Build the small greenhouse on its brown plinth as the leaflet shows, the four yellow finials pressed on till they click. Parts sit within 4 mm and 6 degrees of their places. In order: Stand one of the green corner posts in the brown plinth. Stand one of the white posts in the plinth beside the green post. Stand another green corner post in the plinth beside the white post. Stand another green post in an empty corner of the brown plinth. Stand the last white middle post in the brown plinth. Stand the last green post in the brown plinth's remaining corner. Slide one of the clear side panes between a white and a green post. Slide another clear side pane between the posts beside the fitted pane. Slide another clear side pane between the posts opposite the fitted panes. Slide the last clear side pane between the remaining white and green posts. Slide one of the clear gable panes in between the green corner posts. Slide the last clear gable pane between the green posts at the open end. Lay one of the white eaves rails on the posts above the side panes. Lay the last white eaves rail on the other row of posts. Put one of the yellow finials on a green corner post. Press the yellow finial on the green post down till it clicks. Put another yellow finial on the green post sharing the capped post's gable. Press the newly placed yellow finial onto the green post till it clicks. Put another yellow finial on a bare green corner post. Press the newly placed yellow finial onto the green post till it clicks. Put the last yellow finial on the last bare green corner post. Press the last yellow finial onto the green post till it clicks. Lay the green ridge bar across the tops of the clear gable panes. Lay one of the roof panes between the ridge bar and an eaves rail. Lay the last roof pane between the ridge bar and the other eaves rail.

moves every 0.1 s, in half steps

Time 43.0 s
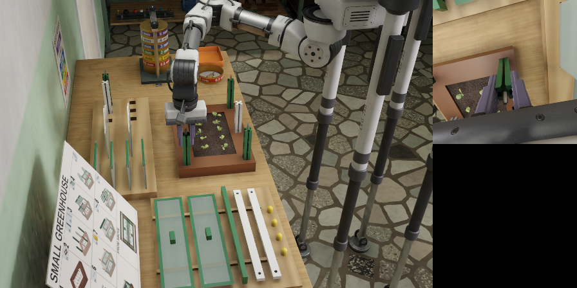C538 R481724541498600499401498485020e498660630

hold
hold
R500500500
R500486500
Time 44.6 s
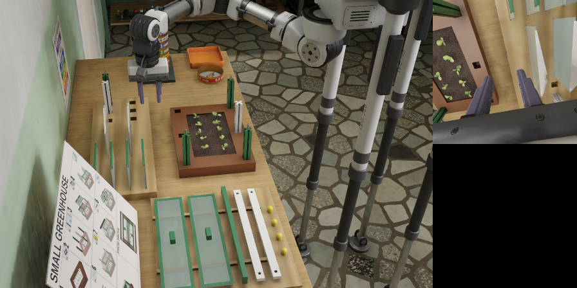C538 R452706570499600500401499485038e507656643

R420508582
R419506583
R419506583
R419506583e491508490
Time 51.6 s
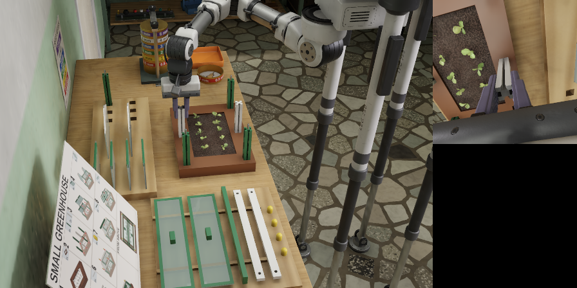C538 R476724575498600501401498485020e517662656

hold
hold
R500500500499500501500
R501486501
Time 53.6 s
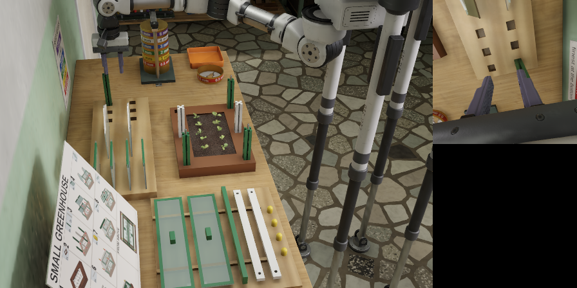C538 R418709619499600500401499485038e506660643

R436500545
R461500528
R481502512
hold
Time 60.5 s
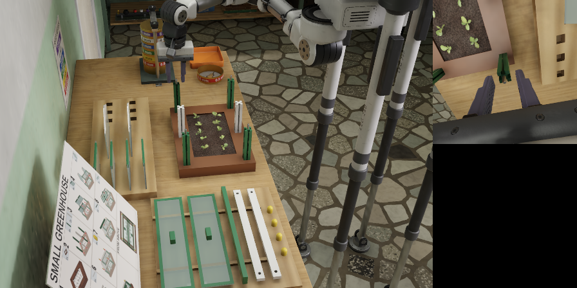C538 R470710609498600500401498485034e538659671

R461442440499500499500
R444480413497500497500e412486440
R435502402e409488431
R435510402500500500500
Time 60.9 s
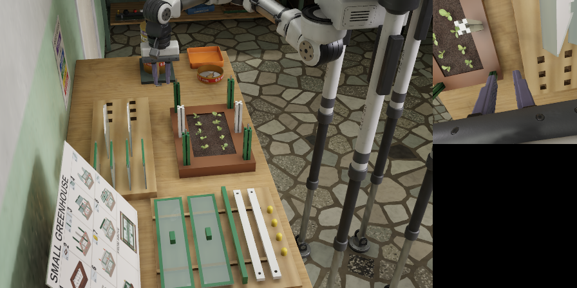C538 R459706592499600499401499485026e523655661

R435510402
R435512402
R433514401
R435514402e433502404
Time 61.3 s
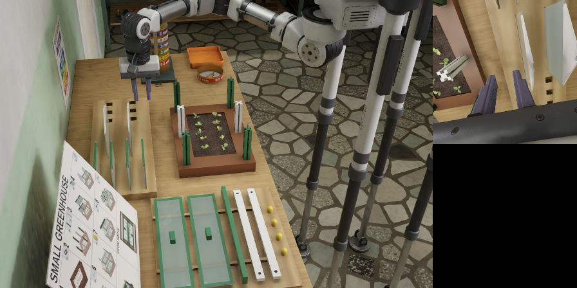C538 R446708572500600499401500485026e507657643

R435512402
R433510404
R432512402
R432512402e458512384
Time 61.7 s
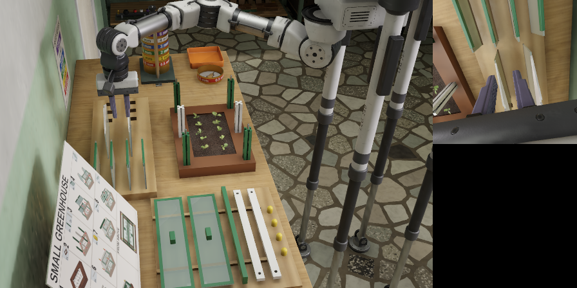C538 R433710552500600499401500485026e496658622

R435514402e464506373
R435514405
R436518410
R451528429
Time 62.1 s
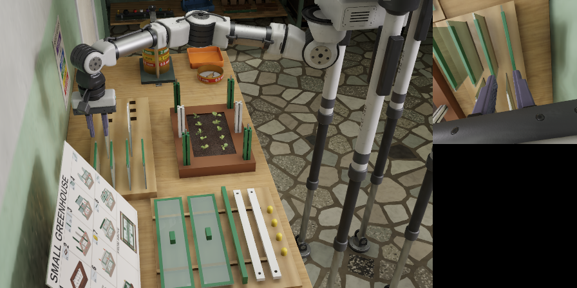C538 R421713533500600499401500485026e490661595

R472540461
R489538488
R496522501
hold
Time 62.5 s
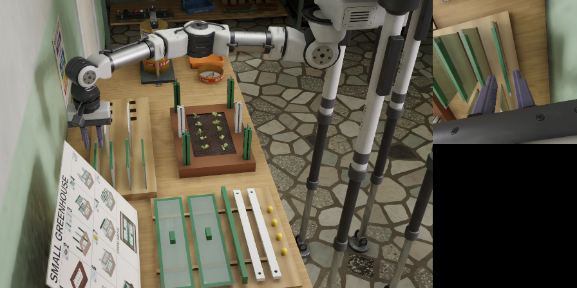C538 R418719530499600499401499485026e490665587

hold
hold
R500522494
R502542490
R502554490
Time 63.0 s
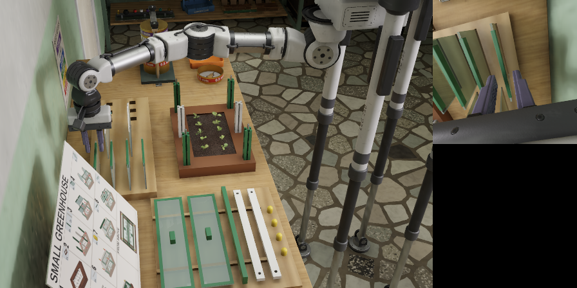C538 R419723529499600499401499485026e490667586

R500546497
R500530500e497508497
hold
hold
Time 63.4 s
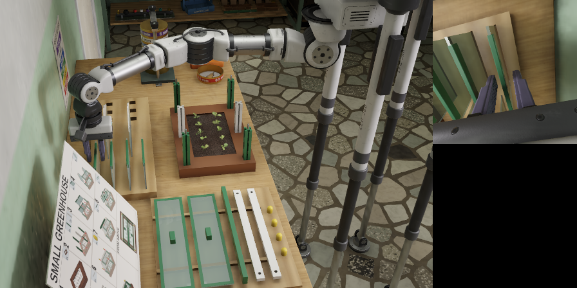C538 R418730529499600499401499485026e490670586

R500500500500500500474
hold
hold
hold
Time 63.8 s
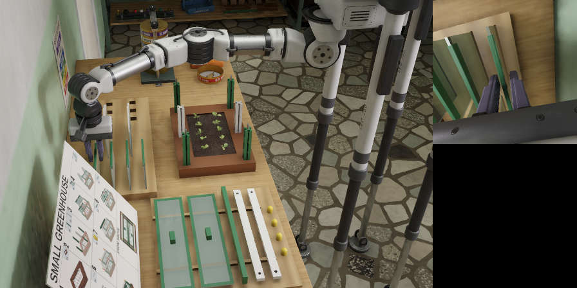C538 R418729529499600499401499485010e490670586

hold
hold
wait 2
R500478500
R500452500
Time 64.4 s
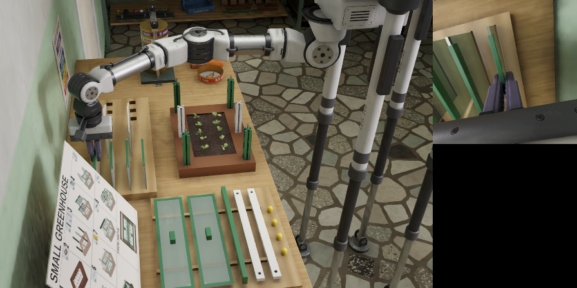C538 R418729529499600499401499485005e490669586

R500420500
R500402500
R501390501
R507390507e509442495
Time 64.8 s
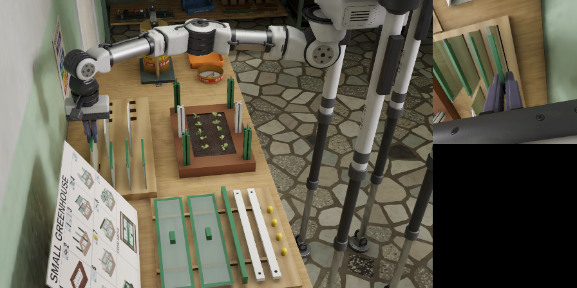C538 R419710529499600499401499485005e490661584

R520398525e509440530
R536410545
R553434566500496500500
R563458578501494499500
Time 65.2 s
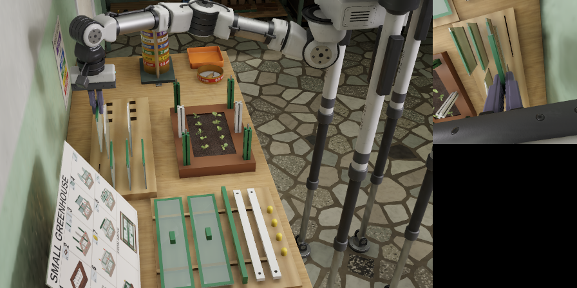C538 R425692537498600499401498484005e492651597

R570478585e525480627
R571486586e533486624
R573490588e540484618
R573490588
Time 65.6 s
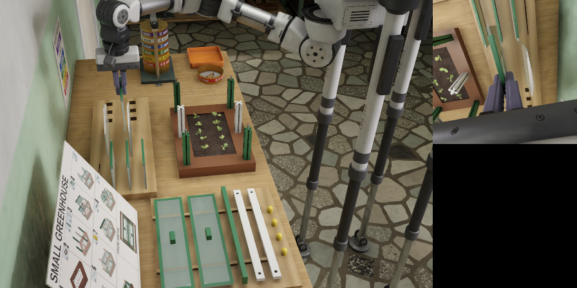C538 R439688554498600500402498482005e498647621

R573490588
R573490588
R573490588e563494595
R573490588
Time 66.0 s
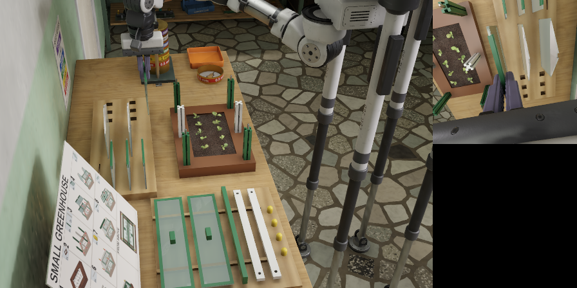C538 R453686572499600500402499482005e509646642

R574488587
R573490585
R569496583e578506575
R562504576e574510565
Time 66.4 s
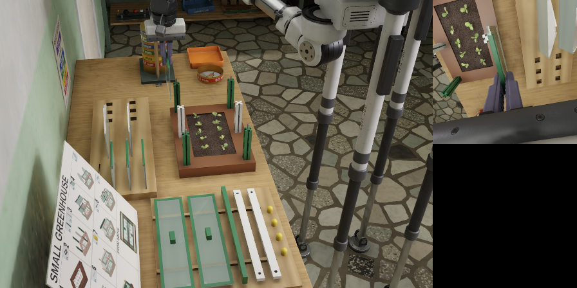C538 R468684589499600500402499482005e523646658

R540520550e550516546
R519534521499500499500e522522524
R503528503
R500514500
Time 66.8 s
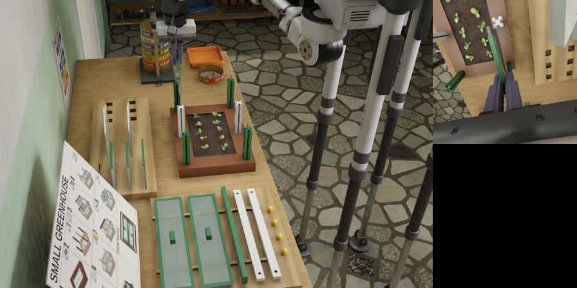C538 R473689595499600500402499482005e530649664

hold
hold
hold
R500502500
R500506500
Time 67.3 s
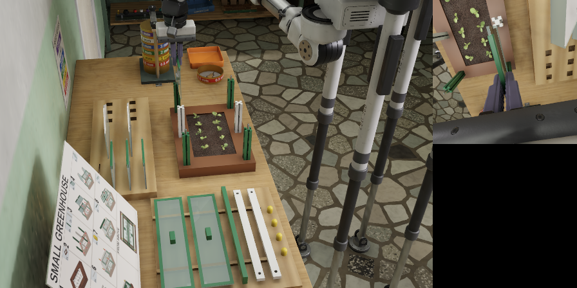C538 R473690596499600500402499482005e530650664

R500510500500502500500
R500512500
R500512500499502501500
R500512500499504501500
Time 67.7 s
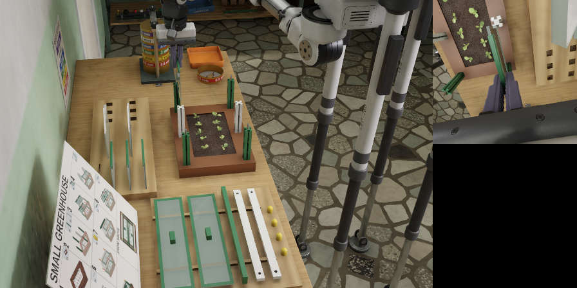C538 R473692596499600500401499483005e530651665

R500512500
R500512500
R500512500
R500512500
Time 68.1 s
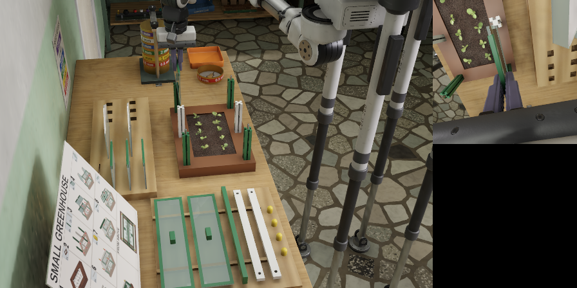C538 R473694596499600499401499485005e530652665

R500512500
R500512500
R500510500
hold
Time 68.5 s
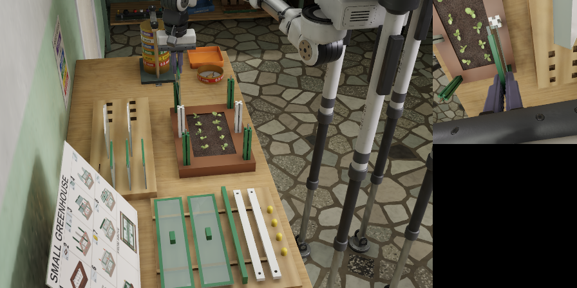C538 R473697596499600499401499485005e530654665

hold
hold
R500522500e501502501
R500544500
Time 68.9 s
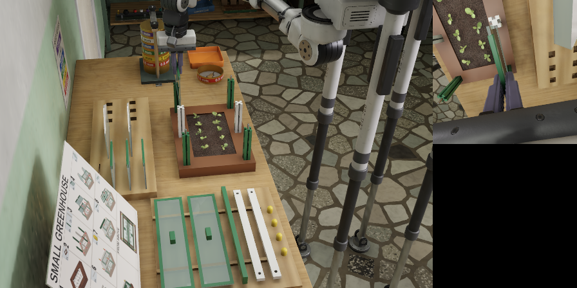C538 R473698596499600499401498485005e530654665

R500564500
R500572500
R500576500e500534506
R500572500
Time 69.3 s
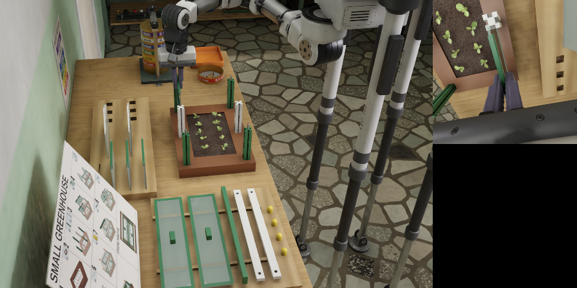C538 R473712596499600499401499485005e530661667

R501560501
R500546500
R500528500
hold
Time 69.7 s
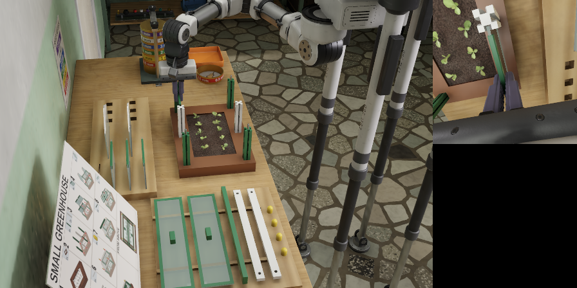C538 R473722596499600499401499485005e530666667

hold
hold
R500500500500500500517
hold
hold
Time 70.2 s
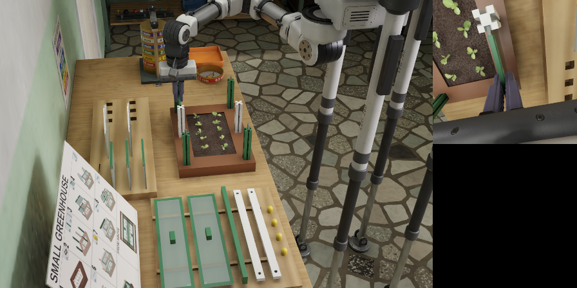C538 R473722596498600499401498485011e530666667

hold
hold
hold
hold
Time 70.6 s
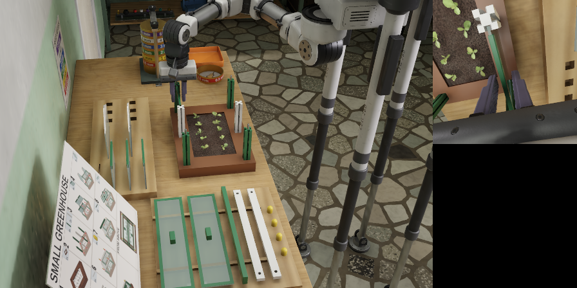C538 R473722596498600499401498485022e530666667

R500486500
R500464500
R492444491e491468490
R481436474500500500504e474458475
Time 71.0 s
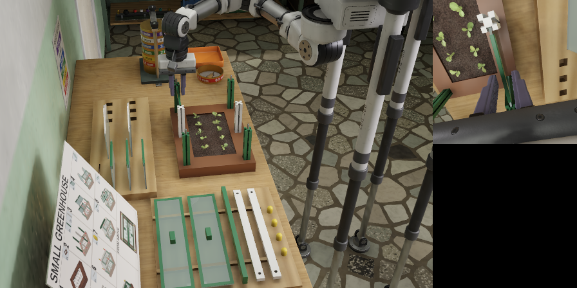C538 R472714595498600499401498485022e529663667

R464454449
R448484426
R437508411
R436516407
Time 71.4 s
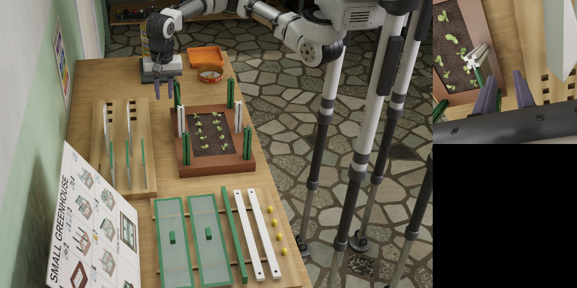C538 R462711579499600499401499485026e517660656

R437516408501500501500e426502416
R436514410e431500411
R434516408e439504410
R434518408e442508401
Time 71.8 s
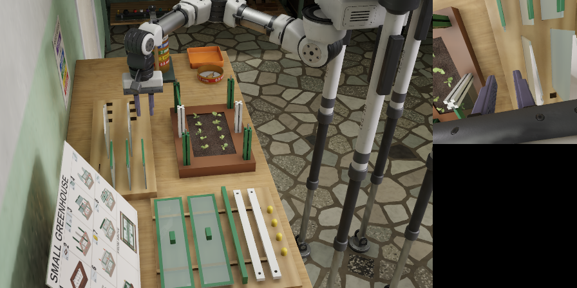C538 R449714561499600500401499485026e503660638

R434516408
R434514408
R437516411
R440516414
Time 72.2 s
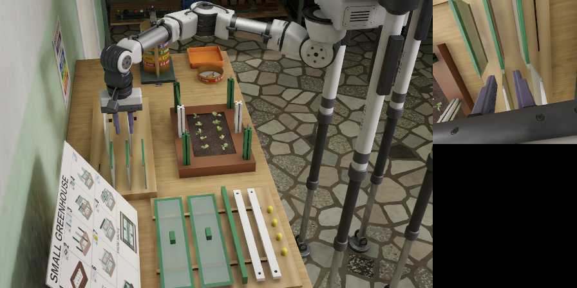C538 R436717542499600500401499485026e493663617

R446514427e477504401
R458510443
R474504466
hold
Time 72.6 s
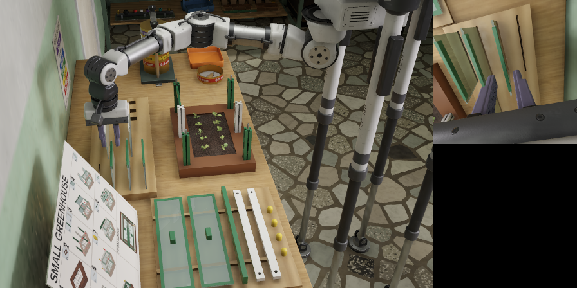C538 R429719532499600500401499485026e490664600

R497500500
R499502501500500500500
R500502500
hold
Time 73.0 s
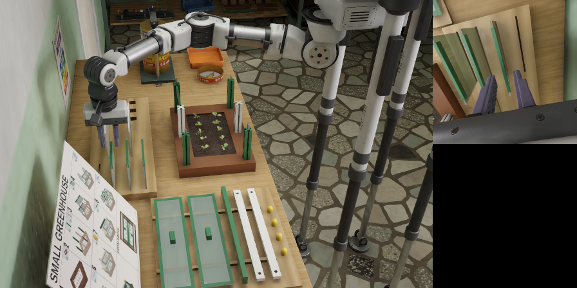C538 R429719532499600500401499485026e490664600

hold
R500502500
R500520494
R499542490
R500554492
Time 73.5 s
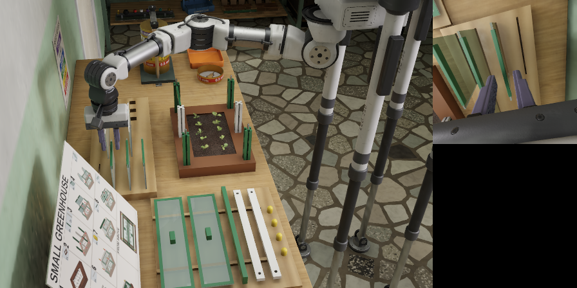C538 R429723531499600500401499485026e490666599

R500548497
R500530500
hold
hold
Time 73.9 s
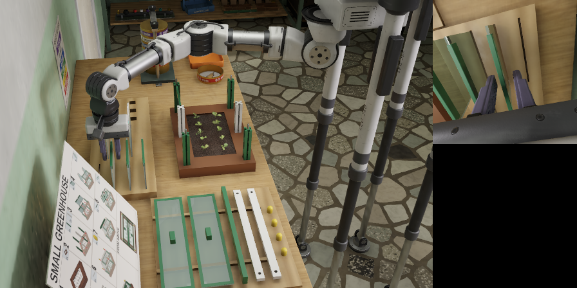C538 R429729531499600500401499485026e490670599

R500500500500500500474
hold
hold
hold
hold
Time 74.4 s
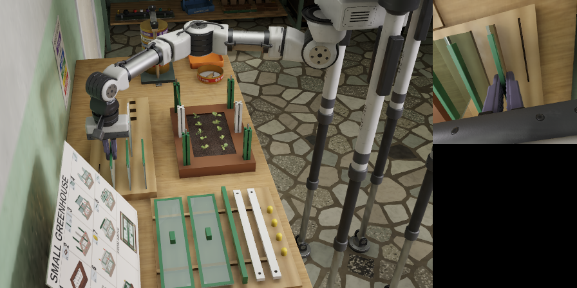C538 R429729531499600500401499485006e490670599

hold
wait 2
R500476500
R500450500e501470499
R500418500e503454497
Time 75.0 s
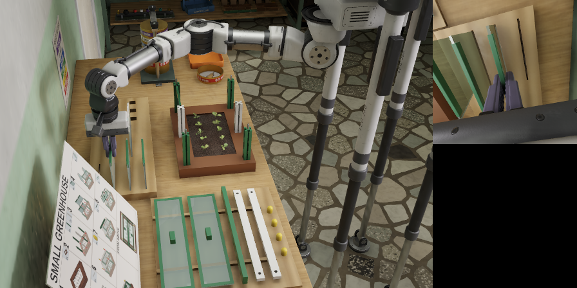C538 R429725531499600500401499485005e490668599

R503400503e506448500
R512392508e507446507
R526396517e510446523
R550410530500496500500e514450550
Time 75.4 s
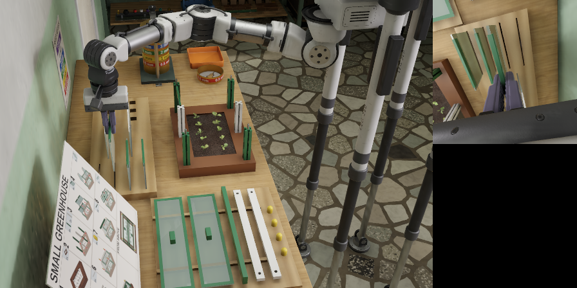C538 R432705532498600499401498485005e491657601

R571428541500494500500
R586448552
R593462556e530476592
R595470559e536478592
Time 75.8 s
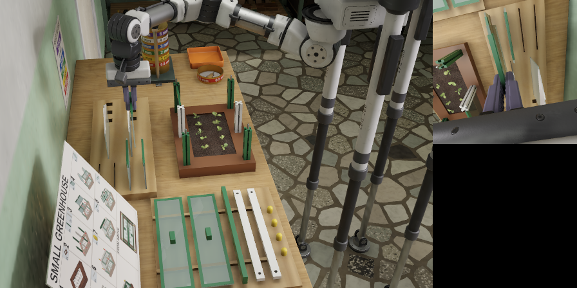C538 R447693542497600499402497482005e496650618

R595470559e538478582
R597470558e541484580
R595470556e544484574
R593474556e547486571
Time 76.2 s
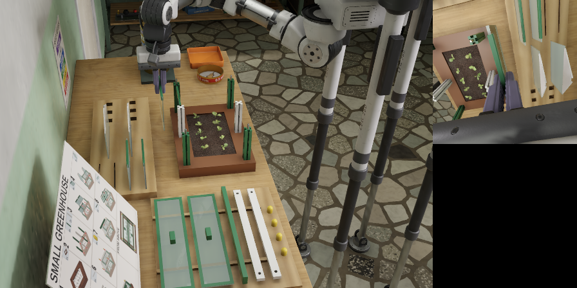C538 R466687554498600500402498482005e504646635

R586484552
R557510535
R528530515
R506530503
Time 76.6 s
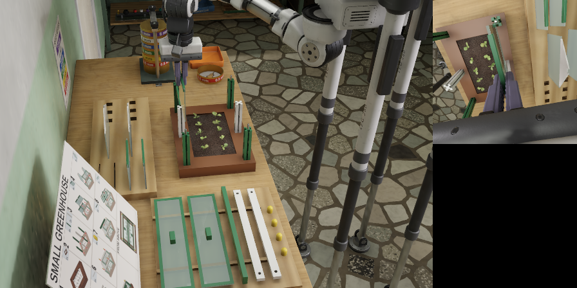C538 R478688561498600500402498482005e510647644

hold
hold
hold
R499502499
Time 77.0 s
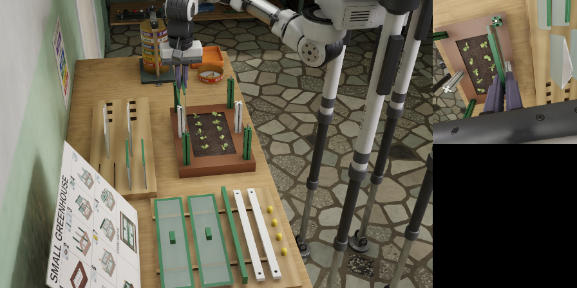C538 R478689561498600500402498482005e510648645

R500506500500502500500
R500510500
R500512500500502500500
R500514500500502500500
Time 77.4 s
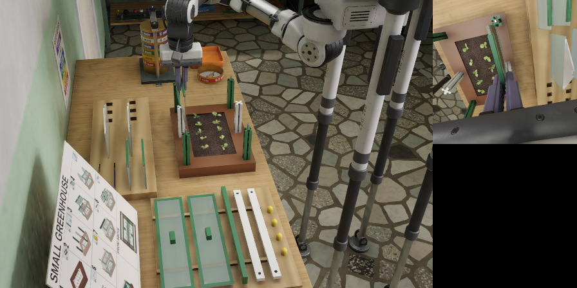C538 R478691561498600500401498483005e510649645

R500514500
R500512500500502500500
R500510500e501498501
R501512499500502500500
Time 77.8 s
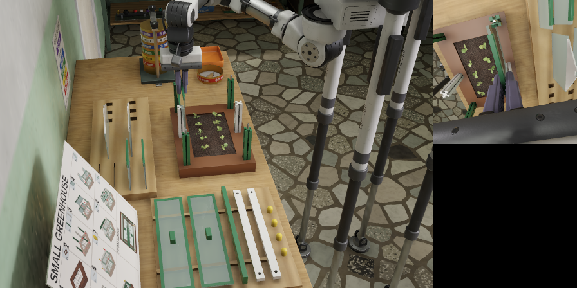C538 R478694561498600500401498485005e510650645

R500512500
R500512500
R500512500
R500510500
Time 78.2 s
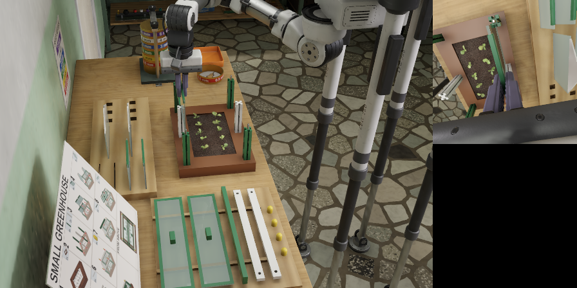C538 R478696561498600500401498485005e510651645

R500506500
hold
hold
R500522500
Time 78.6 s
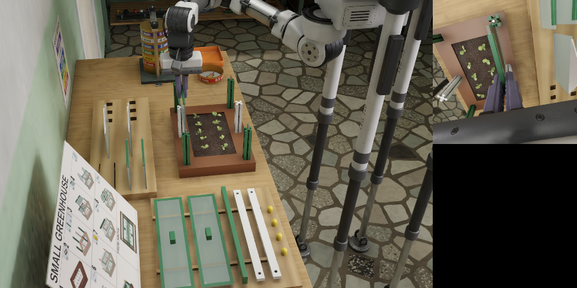C538 R478697561498600500401498485005e510651646

R500544500
R500564500e497528506
R500570500e498528507
R500576500e497532506
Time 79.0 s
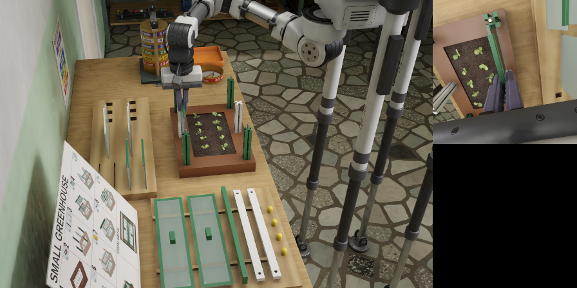C538 R478710561498600500401498485005e509656646

R500574500
R500564500
R501548499
R500526500
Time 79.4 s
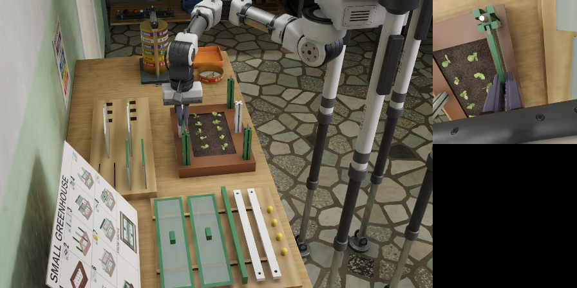C538 R478722561498600500401498485005e508663647

R500508500
hold
hold
R500500500500500500517
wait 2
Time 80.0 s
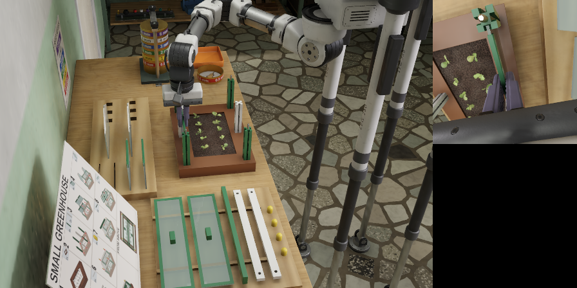C538 R478722561498600500401498485014e508664647

hold
hold
hold
R500488500
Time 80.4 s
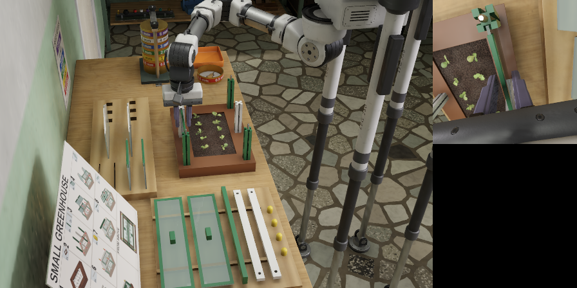C538 R478722561498600500401498485022e508664647

R500468500
R499442499e503466497
R493420495e503454494
R474428481500500500504
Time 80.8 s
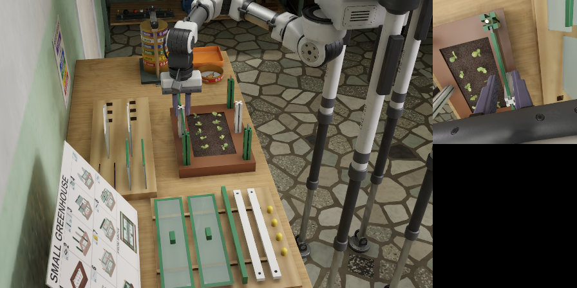C538 R477710560498600500401498485022e509658646

R445464461
R422504444
R412526440e453512426
R415534440e456516423
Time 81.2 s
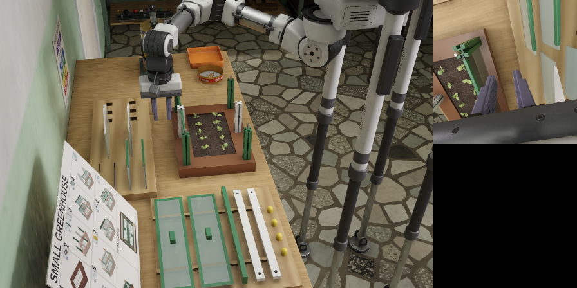C538 R462710550499600500401499485026e501657634

R413536441e461520422
R416536441e464522419
R417534443e468518415
R430528450
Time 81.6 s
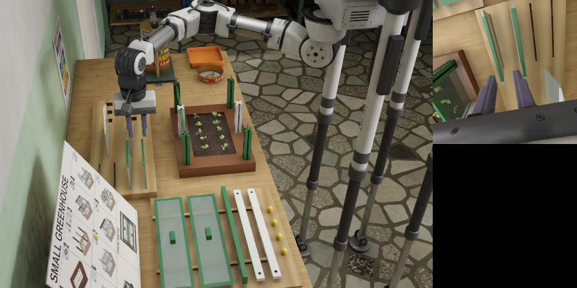C538 R446716538499600500401499485026e494661618

R446524462
R466516477
R483508491
hold
